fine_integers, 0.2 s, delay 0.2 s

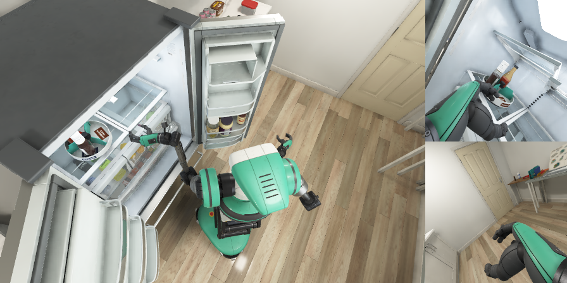R 408 -410 230, 91 0 -42, 0 -100 0, 54, tips 15 12 124, 24 81 125, 7 82 125, -10 40 66, -21 39 60. L 367 543 581, 79 58 -23, 58 -81 -7, 57, tips 15 -11 124, 24 -82 125, 7 -83 125, -10 -40 66, -21 -39 60. Base. Camera -318 283 1615, 47 -11 -87, -16 -99 4
40842,-41047,23005,26508,-81,16856,5428,1502,1195,12450,2407,8082,12527,686,8164,12501,-961,4006,6561,-2138,3927,5972,36666,54309,58124,-20898,-5986,-16162,5700,1495,-1061,12385,2411,-8248,12545,657,-8275,12500,-981,-4028,6650,-2111,-3899,5951,0,0,0

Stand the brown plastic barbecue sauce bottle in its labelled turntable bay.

40819,-40995,23031,26503,-69,16864,5426,1510,1277,12447,2412,8087,12525,682,8169,12497,-962,4011,6563,-2118,3938,5972,40450,43408,54491,-20879,-5218,-16712,5687,1485,-1091,12383,2402,-8177,12549,661,-8280,12496,-986,-3995,6620,-2086,-3889,5954,-2,-7,-1
